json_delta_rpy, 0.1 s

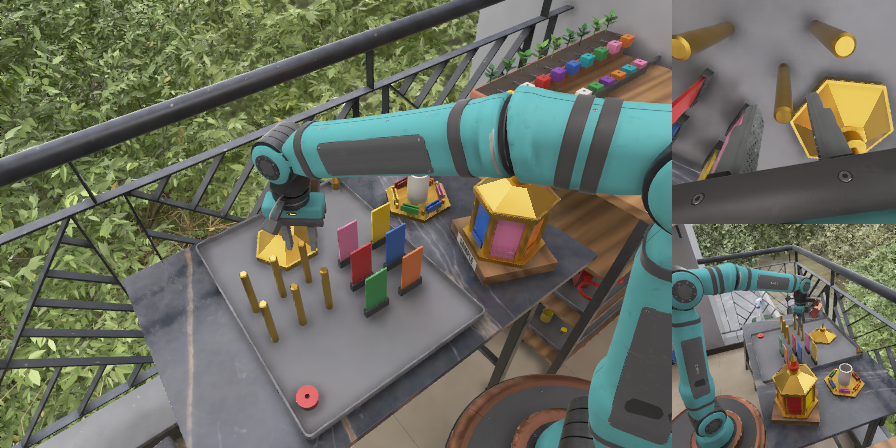R 581 353 849, 0 0 -100, 51 86 0, 38. Camera 5 480 1479, 67 -24 -71, -40 -91 -8

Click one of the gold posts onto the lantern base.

{"arm": {"position": {"x": 0.1, "y": 0.4, "z": -4.7}}}
